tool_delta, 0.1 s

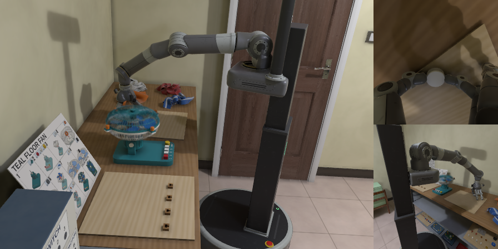R -315 791 1780, 3 100 3, 69 -5 72, 36, tips 0 -31 157, 30 111 168, 0 28 159, -30 111 167. Base. Camera 805, 2 42 91, 100 -6 0

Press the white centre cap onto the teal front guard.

R500500499500500500485t500505498i500492505m500491497r500492505 B500500500
